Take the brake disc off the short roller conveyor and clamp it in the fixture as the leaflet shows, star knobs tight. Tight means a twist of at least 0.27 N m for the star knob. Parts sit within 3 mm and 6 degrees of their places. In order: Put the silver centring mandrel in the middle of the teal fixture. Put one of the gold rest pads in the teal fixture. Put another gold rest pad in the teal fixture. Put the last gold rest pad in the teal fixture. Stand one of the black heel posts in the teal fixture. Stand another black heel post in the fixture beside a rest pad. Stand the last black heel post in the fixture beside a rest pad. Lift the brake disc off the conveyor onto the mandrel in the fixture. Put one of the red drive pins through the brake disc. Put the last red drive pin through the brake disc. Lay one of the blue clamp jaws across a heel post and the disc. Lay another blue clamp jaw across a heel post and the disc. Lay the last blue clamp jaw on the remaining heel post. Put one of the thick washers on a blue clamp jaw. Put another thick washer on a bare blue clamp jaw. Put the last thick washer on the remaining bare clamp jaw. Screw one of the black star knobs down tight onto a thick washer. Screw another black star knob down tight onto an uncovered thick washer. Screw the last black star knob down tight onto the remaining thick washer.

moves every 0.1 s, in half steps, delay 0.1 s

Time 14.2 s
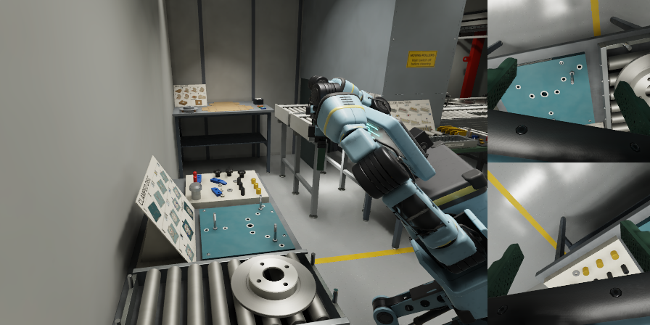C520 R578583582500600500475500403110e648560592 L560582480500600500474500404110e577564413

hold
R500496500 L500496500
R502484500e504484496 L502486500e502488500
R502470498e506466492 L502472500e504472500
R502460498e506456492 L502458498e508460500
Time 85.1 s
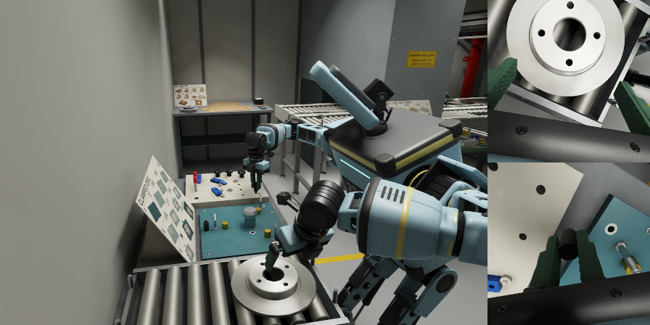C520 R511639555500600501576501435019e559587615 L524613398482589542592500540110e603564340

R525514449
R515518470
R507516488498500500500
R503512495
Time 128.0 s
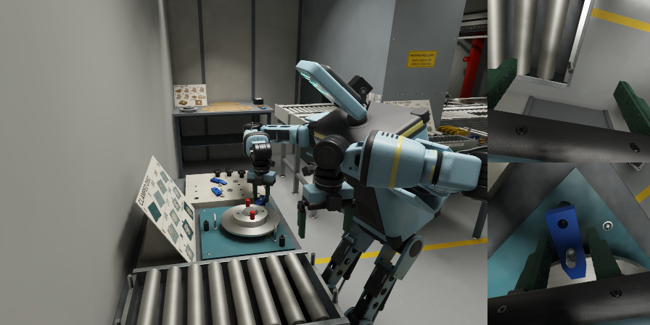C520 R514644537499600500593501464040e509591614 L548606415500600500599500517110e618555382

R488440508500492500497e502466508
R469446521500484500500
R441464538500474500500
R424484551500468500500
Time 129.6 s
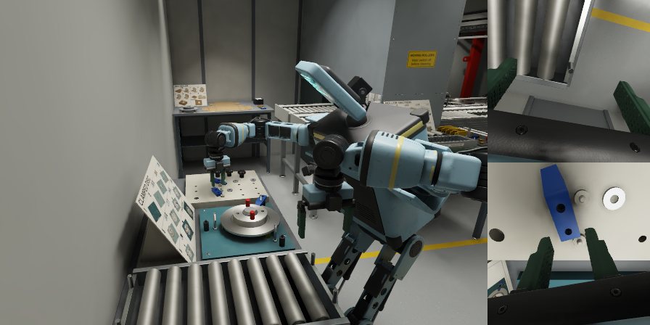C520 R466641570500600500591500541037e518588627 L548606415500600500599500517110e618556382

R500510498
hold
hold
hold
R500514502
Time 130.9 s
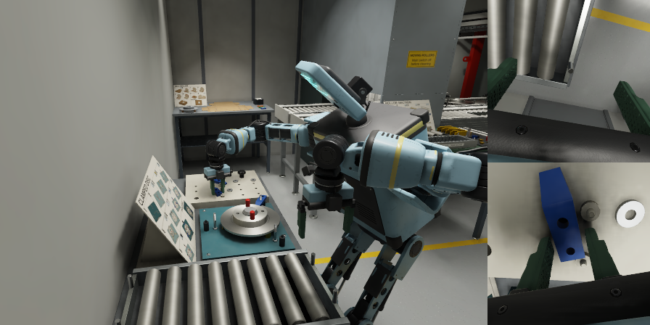C520 R466651570500600500590500544037e518591627 L548606415500600500599500517110e618556382

R500500500502500500477
hold
hold
hold
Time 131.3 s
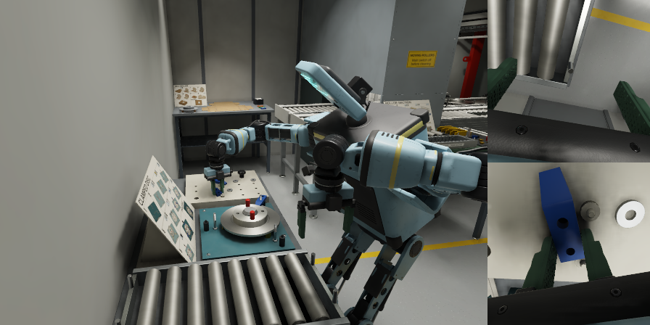C520 R466651570500600501590500544028e517591626 L548606415500600500599500517110e618556382

R500496500
R500480500
R500460500
R500438498e502476504
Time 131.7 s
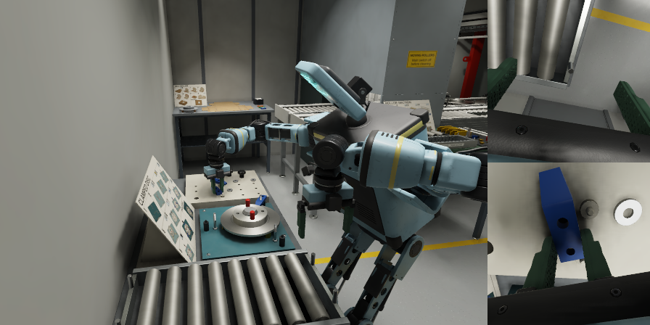C520 R466648570500600501590500544028e518591627 L548606415500600500599500517110e618556382

R504420492500498500500
R519420469500496500500
R536436443500494500500
R547456424500494500500
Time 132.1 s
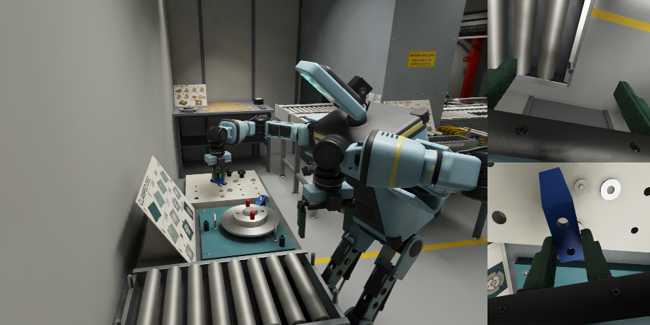C520 R469632565499600500589500546028e517586626 L548606415500600500599500517110e618555382

R553474416500494500500
R555486412500494500500e470492453
R557492412500494500500e470490449
R557498412500494500500e470494445
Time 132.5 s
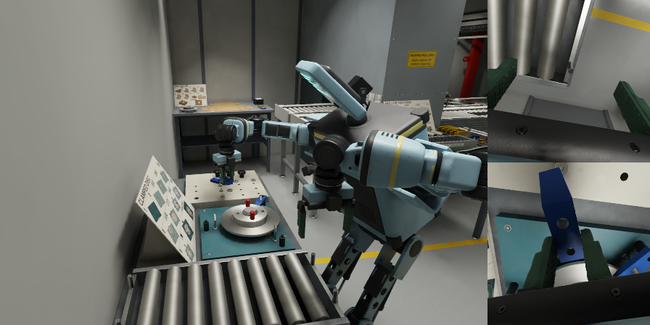C520 R482627544499600501586501550028e509583615 L548606415500600500599500517110e618555382

R557500412500494498500e470500439
R557498412500494498500e469498431
R555498412500494500500e473496429
R557498410500494500500e475498421
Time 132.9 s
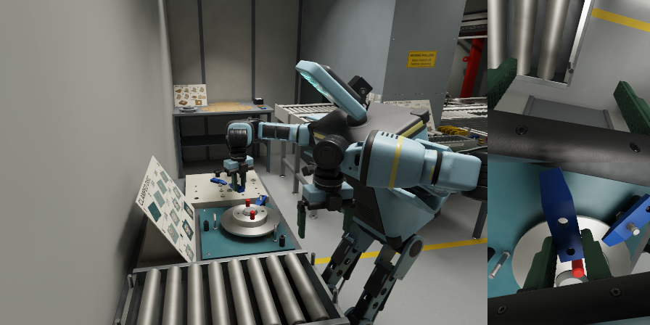C520 R493627527500600501584500554028e504583604 L548606415500600500599500517110e618555382

R557496412498494500500e479498417
R557500412500494500500e483498413
R555498412500496500500e489494410
R557498410500496500500e495494408
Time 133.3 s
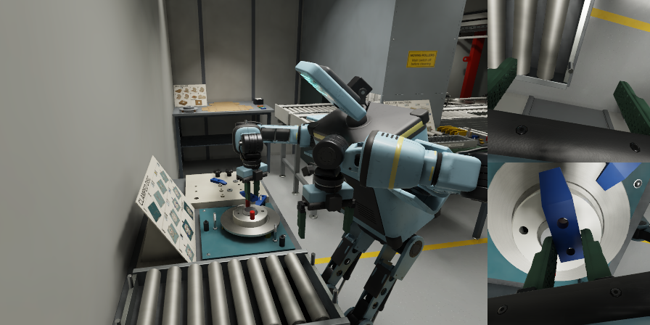C520 R506627507499600501582500557028e499583585 L548606415500600500599500517110e618556382

R557500412500494500500e500498406
R557500412500494500500e508496402
R555502414500494500500e513498407
R551504420498494500500e517498415
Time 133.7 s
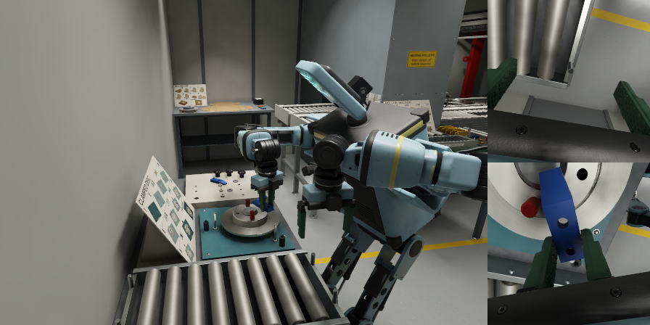C520 R520627484499600501579500561028e501582558 L548606415500600500599500517110e618555382

R545508430498494500500
R530510451
R519516471
R508516488
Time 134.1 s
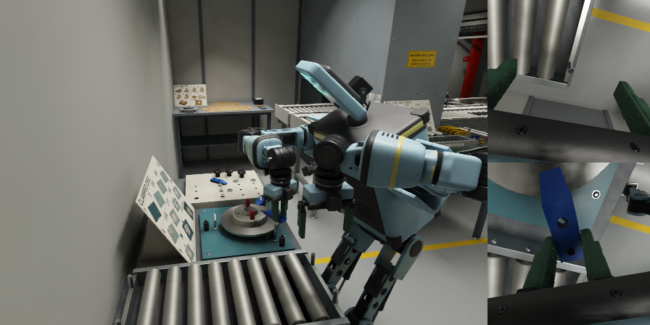C520 R527630473499600500578500563028e503582547 L548606415500600500599500517110e618555382

R502512498
R500506500
hold
R500498500
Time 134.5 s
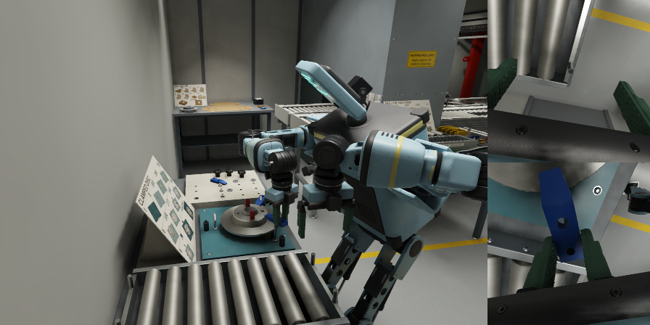C520 R527632472500600500578500563028e504584545 L548606415500600500599500517110e618555382

hold
R500500500
R500512500502498502500
R500526502
R500536502
R500540500
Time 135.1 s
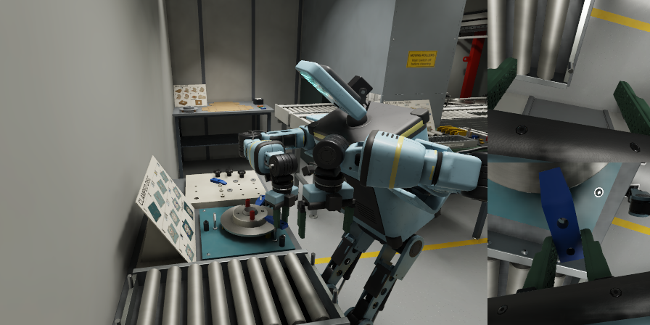C520 R527635472499600501577501564028e504585545 L548606415500600500599500517110e618555382

R500534500
R500524500
R500516500
R500508500
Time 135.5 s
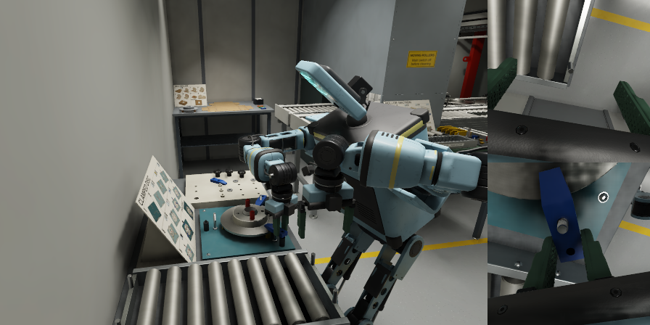C520 R527643472499600501577500564028e504590545 L548606415500600500599500517110e618555382

R500504500500502500500
hold
hold
R500502500500500500512
